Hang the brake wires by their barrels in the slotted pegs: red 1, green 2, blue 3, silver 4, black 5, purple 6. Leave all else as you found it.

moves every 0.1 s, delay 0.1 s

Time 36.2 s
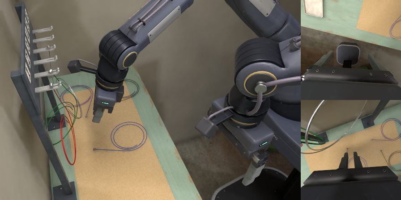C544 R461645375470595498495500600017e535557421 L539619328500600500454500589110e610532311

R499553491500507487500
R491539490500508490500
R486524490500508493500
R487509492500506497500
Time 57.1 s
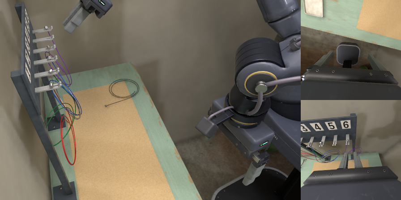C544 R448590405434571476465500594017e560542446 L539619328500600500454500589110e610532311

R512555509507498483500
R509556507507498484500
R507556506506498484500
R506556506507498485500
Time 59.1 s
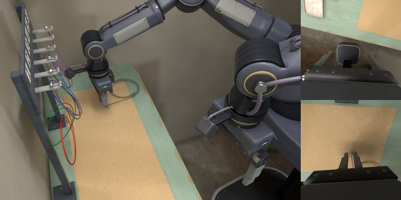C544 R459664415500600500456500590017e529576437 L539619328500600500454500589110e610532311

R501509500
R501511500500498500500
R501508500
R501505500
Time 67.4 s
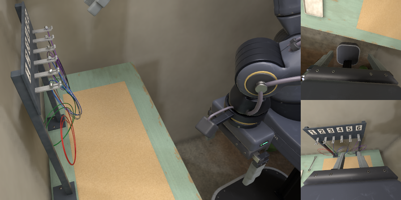C544 R467568396429567476468500595039e581529440 L539619328500600500454500589110e610532311

R502499500
hold
hold
hold
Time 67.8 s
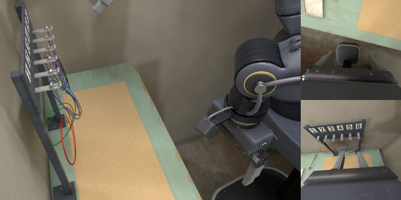C544 R467568396430567476468500595039e581529440 L539619328500600500454500589110e610532311

hold
hold
hold
hold
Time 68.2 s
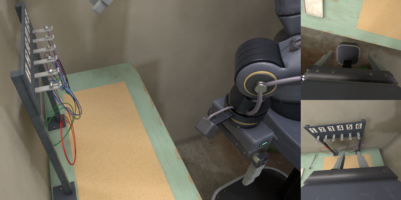C544 R467568396430567476468500595039e581529440 L539619328500600500454500589110e610532311

hold
hold
hold
hold
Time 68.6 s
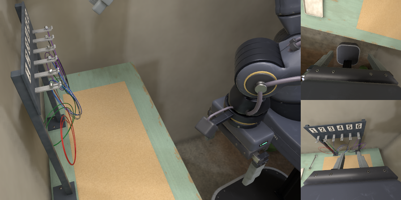C544 R467568396430567476468500595039e581529440 L539619328500600500454500589110e610532311

hold
hold
hold
hold
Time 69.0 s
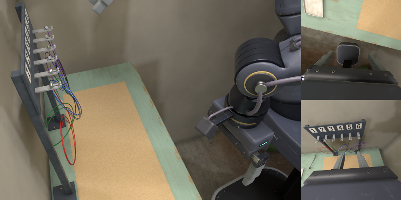C544 R467568396430567476468500595039e581529440 L539619328500600500454500589110e610532311

done
